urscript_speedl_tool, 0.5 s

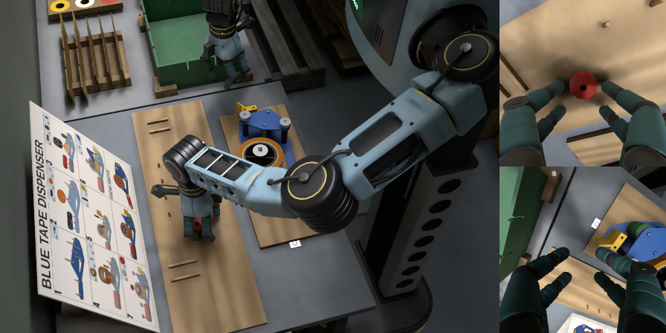R -65 932 986, 0 100 0, 71 0 -71, 32, tips 19 -24 131, 19 24 131, -19 23 131, -19 -23 131. L -103 1033 642, 9 100 -1, 13 0 99, 45, tips 19 31 131, 19 -31 131, -19 -31 131, -19 31 131. Base. Camera 1063, -1 79 61, 100 1 0

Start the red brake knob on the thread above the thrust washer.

speedl(in_tool([0.000, 0.000, 0.000, 0.00, 0.00, 0.00]), a=5) # right
rq_move(183) # right
set_thumb([0.000, 0.000, 0.000]) # right
set_index([0.000, 0.000, 0.000]) # right
set_middle([0.000, 0.000, 0.000]) # right
set_ring([0.000, 0.000, 0.000]) # right
speedl(in_tool([0.000, 0.000, 0.000, 0.00, 0.00, 0.00]), a=5) # left
rq_move(221) # left
set_thumb([0.000, -0.026, 0.000]) # left
set_index([0.000, 0.029, 0.002]) # left
set_middle([0.000, 0.025, 0.000]) # left
set_ring([0.000, -0.025, 0.000]) # left
set_base([0.000, 0.000, 0.000])
